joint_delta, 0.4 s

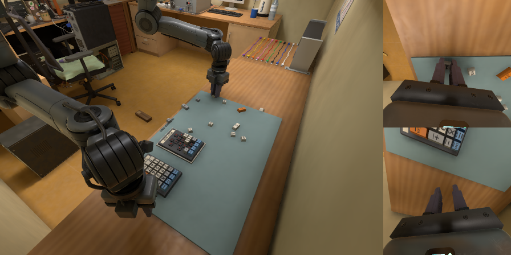R joints -14 2 -1 108 19 -95 43, 348 -270 100, 0 0 -100, 87 49 0, 28. L joints -23 5 25 100 -58 -75 -66, 246 360 26, -1 0 -100, 98 -20 -1, 16. Torso joints 627. Base. Camera 526 -348 537, -35 61 -71, 85 52 2

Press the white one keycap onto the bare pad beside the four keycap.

R499500500500500500500500 L518396564574438410552494 B500500500
